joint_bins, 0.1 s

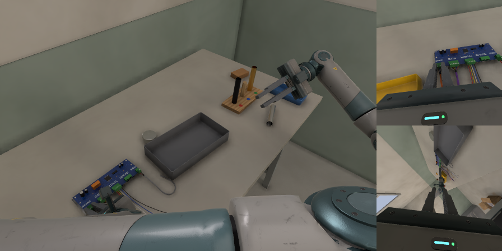R joints 47 8 -21 66 -83 98 65, 640 27 250, -32 90 -28, -63 -43 -65, 23. L joints 64 78 -122 116 -10 -68 -48, 472 606 33, 63 49 -60, 61 -79 0, 14. Torso joints 797. Camera 12 425 759, 72 -17 -67, -20 -98 3

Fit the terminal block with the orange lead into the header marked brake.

128 128 128 128 128 128 128 46 128 128 128 129 129 126 127 0 128
